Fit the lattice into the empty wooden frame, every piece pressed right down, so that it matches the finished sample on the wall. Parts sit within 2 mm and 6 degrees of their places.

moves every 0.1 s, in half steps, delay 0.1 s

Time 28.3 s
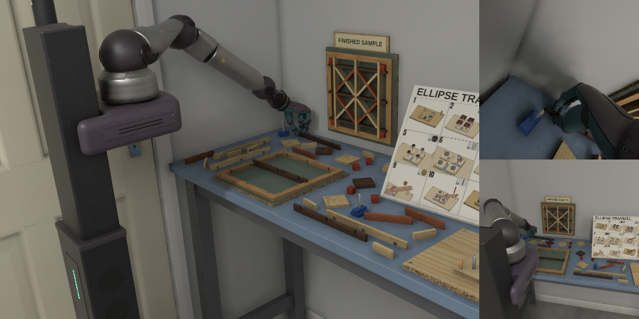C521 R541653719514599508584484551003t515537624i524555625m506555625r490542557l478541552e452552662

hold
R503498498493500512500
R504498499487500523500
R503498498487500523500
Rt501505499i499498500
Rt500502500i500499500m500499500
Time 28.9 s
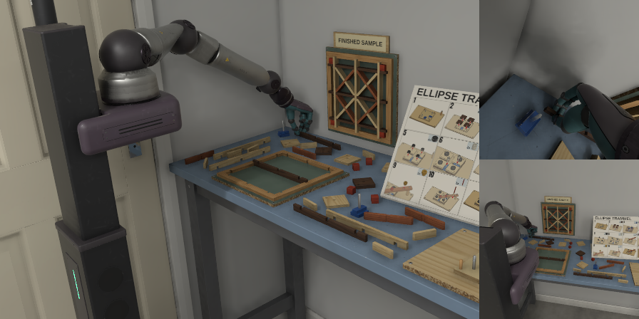C521 R541653719504600502585496552003t515537624i524555625m507555625r490542557l478541552e453556662

Rt500499500i500501500m500501500
Rt500497500i500503500m500503500
Rt500495500i500505500m500505500
Rt500493500i500507500m500508500r500499504l500499502
Rt500495500i500506500l501497503
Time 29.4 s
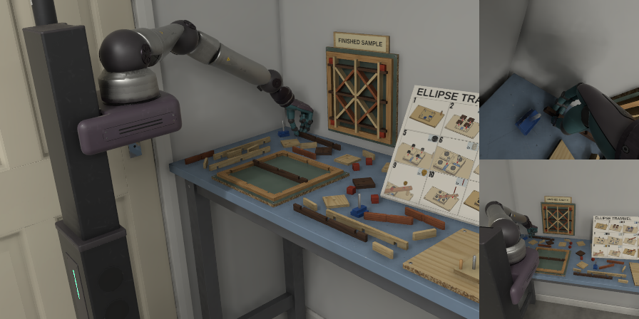C521 R541653719503600501586497552011t515533625i524559625m507559625r490542557l478541552e453556661

Rl501497504
Rr500500502l501498503
Rr500500502l500500502
Rr500500502l500500502
Rr500500502
Rr500500502l501500502
Rr500500502
R501496497l500501501
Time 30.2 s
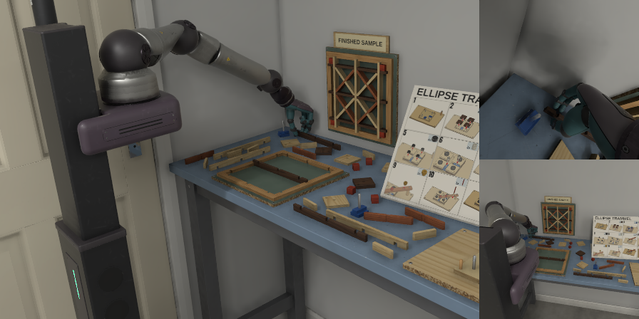C521 R541653719503600501586497552020t515529625i524564625m507565625r490541564l479538559e453556661

R501486497l500501501
R499474498
R498464497
R498458497
R499456496
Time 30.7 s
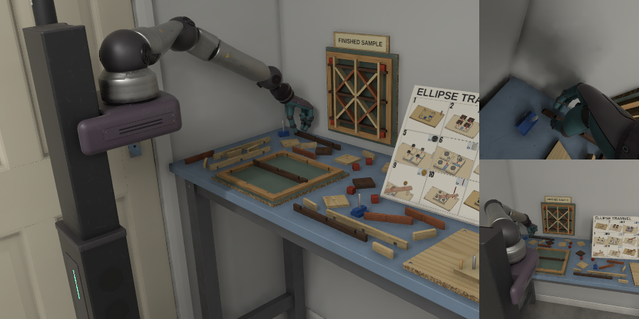C521 R541649719503600502586497552020t515529625i524564625m507565625r490541565l479539560e453554662

R501454494
R508450483
R517450467501500497500
R531460441e524440486
R542478425502500496500e545440478
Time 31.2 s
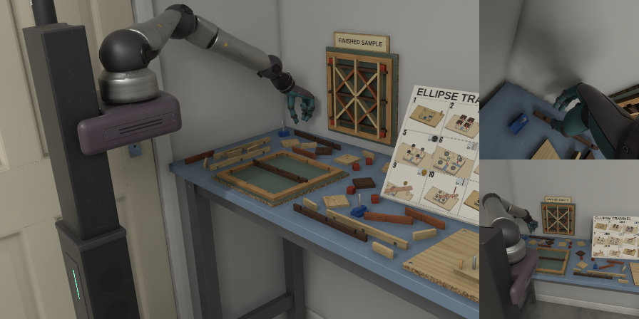C521 R543640716503600502586496552020t515529625i524564625m507565625r490541565l479539560e452545662

R543504424
R536522435503500498500
R523534459
R512536478
R503530491
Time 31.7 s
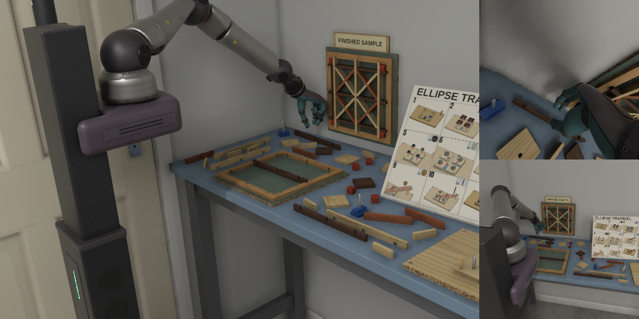C521 R550642704505600503585494552020t515529625i524564625m507565625r490541565l479539560e464535656

R499522496
R499512496
hold
hold
hold
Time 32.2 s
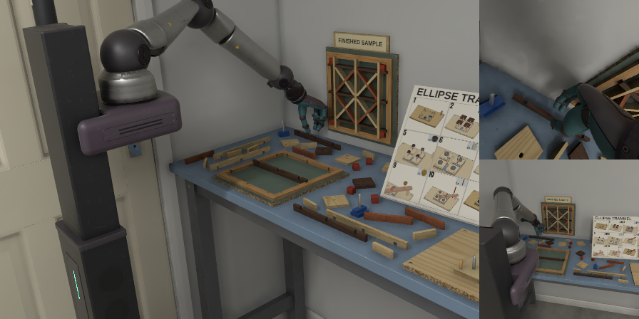C521 R550646703505600503585494552020t515529625i524564625m507565625r490541565l479539560e466538655

R499506498
R499514498
R501526497
R501530497t500506500i500495500m500495500
R499530496499502498500
R501524497i500495500m500495500
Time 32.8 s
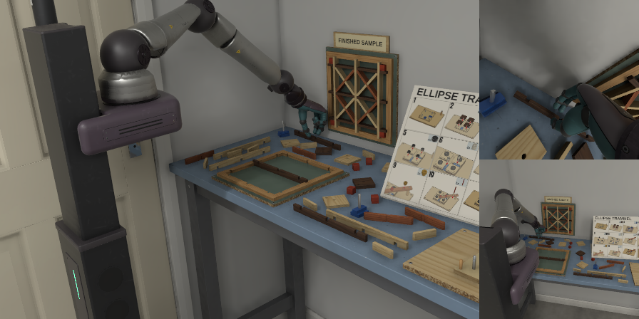C521 R550651703505600503585494552015t515532625i524562625m507562625r490541565l479539560e467541655

Rt500505500i500495500m500495500
R498506497t500505500i500495500m500495500
Rt500505500i500495500m500495500
Rt500502499i500498499m500499499
Rt501508497i499497498m499497498l500500499
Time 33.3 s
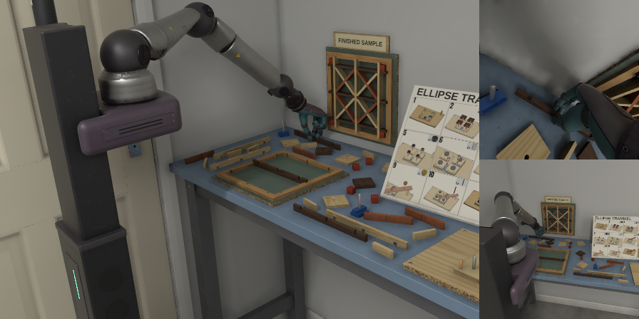C521 R550653703506600503586494551005t515536625i524556626m507556626r490541565l479539560e466544656

Rt501514495i498494498m499495497r500500497l500500497
Rt502517494i498493498m499493497l501500497
Ri498492497r500500497
Rm500492496r500500497l501501498
Rl501500498
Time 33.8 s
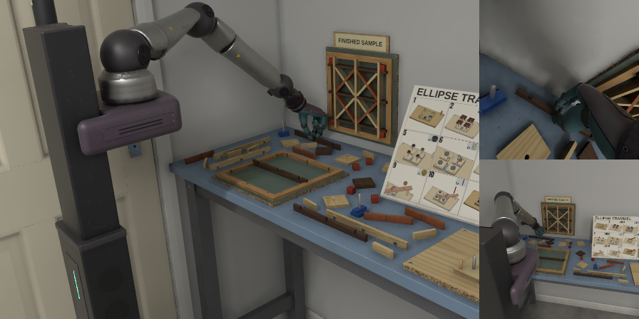C521 R550653703506600503586494551003t515538624i523556625m506556625r490541562l479539557e466544656

Rt502516494r500500497l500500498
R499496496m499493497r500501497l500500498
R499480496
R498460494r500501497l500501498
R493436483
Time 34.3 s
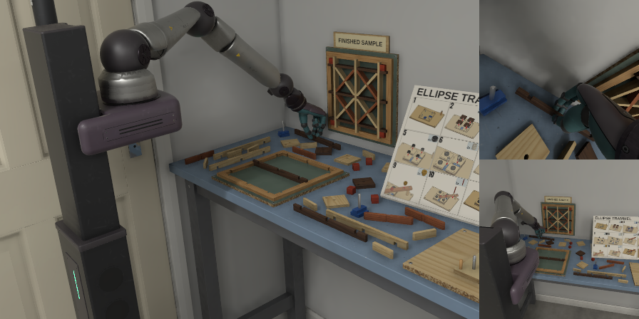C521 R551652703506600503586494551003t515538624i523556625m506556625r490541558l479540553e466543656

R488424467500498500500
R484436446r500501499l500501499
R478456431
R477470424499496503500
R473476415
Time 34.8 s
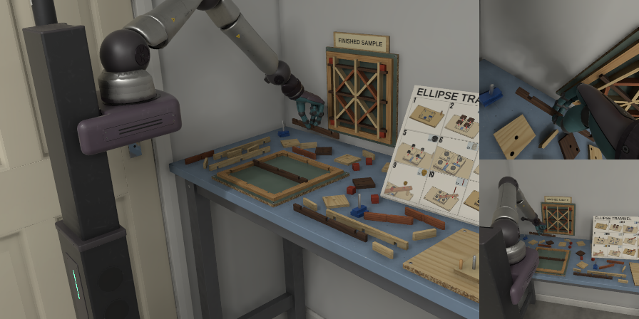C521 R548640695506600503586494551003t515538624i523556625m506556625r490542556l478541551e473525648

R466482398501494502500
R459488379500494500500
R456492368502492499500
R454494365e567474355
R454500365501494502500
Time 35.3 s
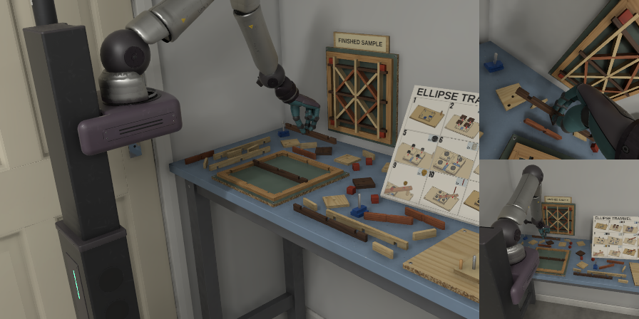C521 R541638672506600503584494555003t515538624i523556625m506556625r490542556l478541551e493511619

R458504370501494502500
R462512384501494502500
R469520405
R479532435
R487536463500498500500
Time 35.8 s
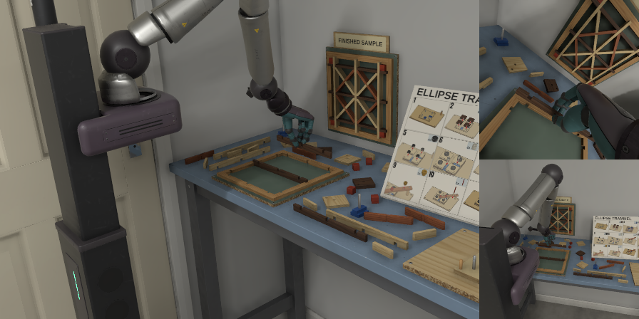C521 R533640648506600503582493558003t515538624i523556625m506556625r490542556l478541551e503509594

R493532483
R497522492
hold
R499504498
hold
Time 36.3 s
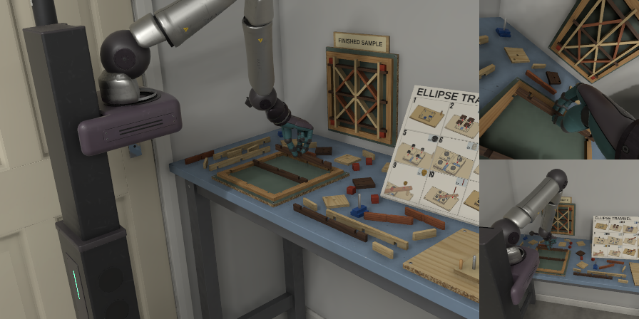C521 R532645645505600503581494558003t515538624i523556625m506556625r490542556l478541551e506514590

Rt501515494r499501499
hold
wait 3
R498498501
hold
hold
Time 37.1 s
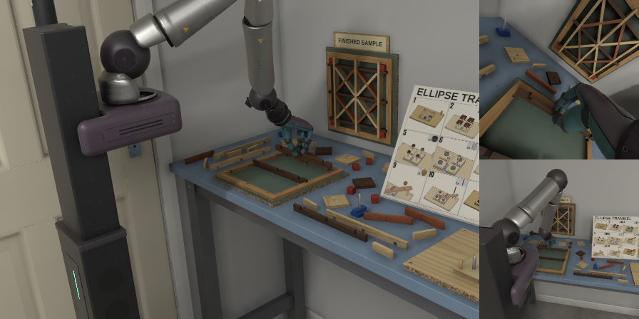C521 R532645645505600503581494558003t514538624i523556625m506556625r490543556l478541551e506515590

hold
R499504498
R497510499499502498500
R496514501
R496516501497502499500
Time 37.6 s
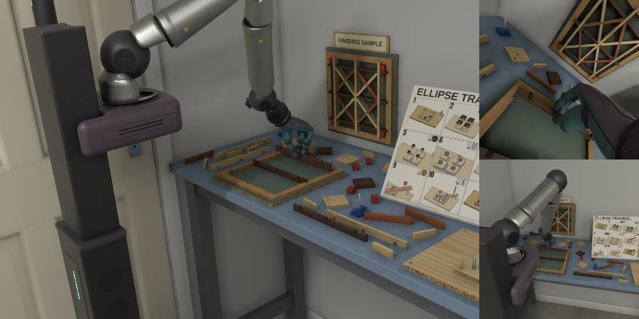C521 R532646645506600503581493558003t514538624i523556625m506556625r490543556l478541551e507515590

R494514499
R496512498
R497510499
R499508498
hold
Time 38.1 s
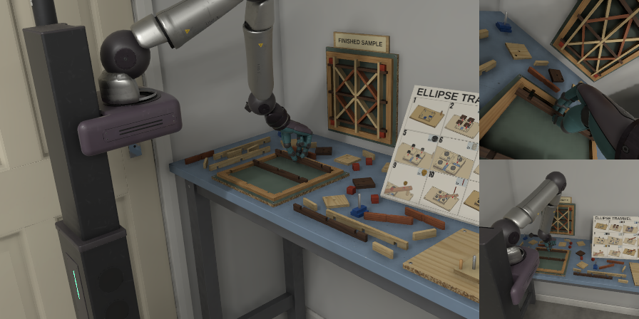C521 R531649645506600502582494557003t514538624i523556625m506556625r490543556l478541551e507517592

R499502498
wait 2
R499506498t502524490i498488495m499488494r500500501
R499510498t504532484i497484493m499484491
R499514498t504533484i497483493
R499516498r500500499
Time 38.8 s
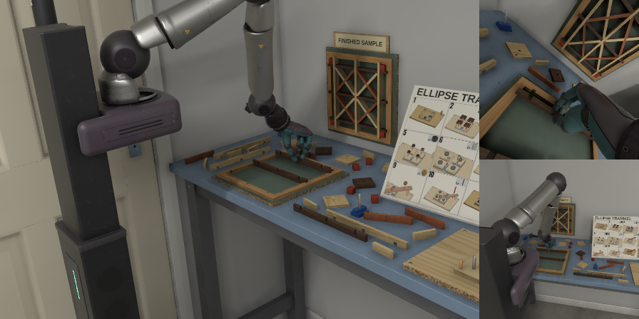C521 R531650646506600502582494557002t514538624i524555625m505556625r490543557l478541551e508518593

R499518498i496484493
R497520499t505533483
hold
hold
hold
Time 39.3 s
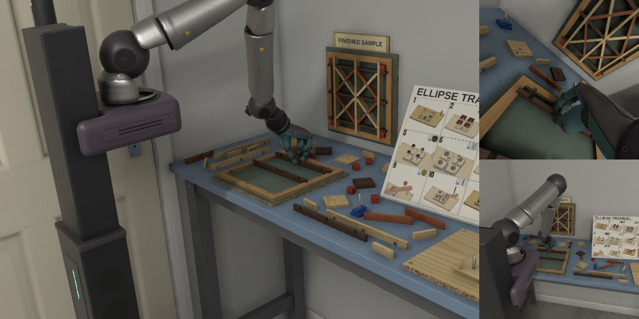C521 R531652646506600502582494557002t514538624i524554625m505555624r490543556l478541551e508520593

R499506498500500500500
R499500498t504526489i497488495m500488495
Rt501509497i499496498m500496498
R499500498t500499500i500501500m500501500
Rt500497500i500503500m500503500
Rt500496500i500505500m500505500
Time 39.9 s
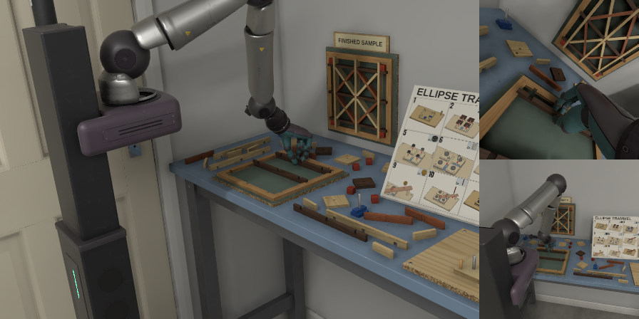C521 R531652646506600502582494557004t513537624i524555625m505556625r490543556l478541551e508520593

hold
Rt500497500m500501500
Rt500497500
hold
hold
hold
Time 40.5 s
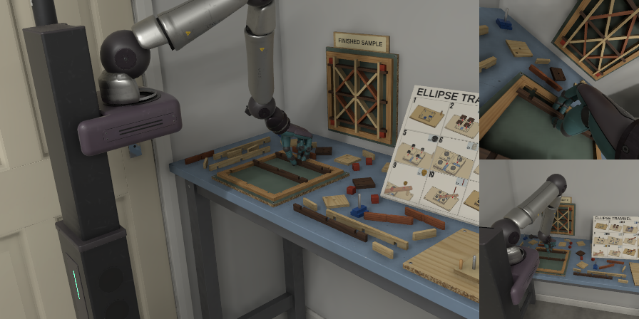C521 R531652646506600502582494557013t513532624i524560625m505559624r490543556l478541551e508520593

hold
R499496498t501499500
R498480497
R497462495t502498501m502502501r500497510l501498508e488466489
R492440481t502504500i499498500m502500500e481446474
R485432459502500499500t501507498i499497499m501499499r500499504l500499503
R474438424503500498500t500504499i500499500m500499500r500500501l500500501
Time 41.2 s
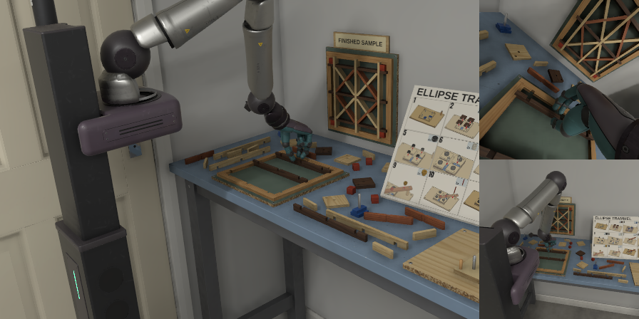C521 R531647645506600502582494557014t515531624i524560625m506560625r490540563l479539557e507516591

R466454393504500495500t500498500i500503500m500503500r500500501l500500501
R460474373504500495500t500493502i500506501m500505501
R457486365506500494500r500500502
R458494363
R458498363506498494500e477510355
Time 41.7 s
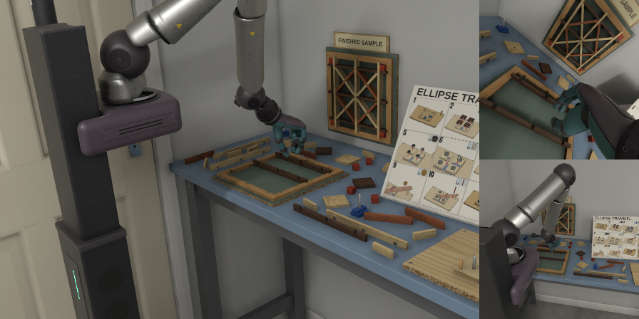C521 R525638624509599504581490557018t515531624i523563625m506563625r490540565l478539559e503508572

R465500360506498494500e462512348
R474500359506498494500e448512345
R489500359506500494500e432508349
R501500360506500494500t500502500i500499500m500499500
R517500362506500494500t500507498i500497499m500498499r500500499
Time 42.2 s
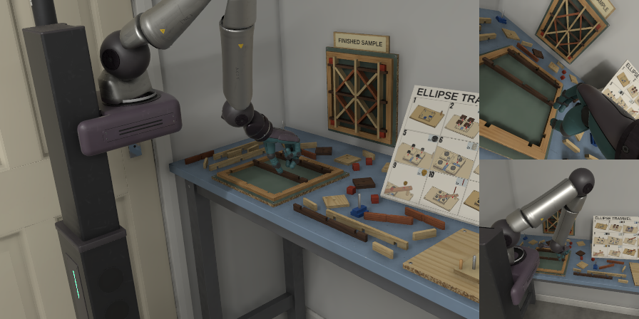C521 R519638596514599508580484557020t515529625i523564626m506564625r490540566l478539559e495509541

R530500363506500494500t500503500i500497500m500497500r500501500
R542500364506498494500t500507498i500497499m500498499r500500499
R551500366506498494500t501511497i500495499m500496499r500500497l501500498
R556502367504498495500t500499500i501500500m500499500r500500501l501500501
R557506372504500495500m500500501r500500501
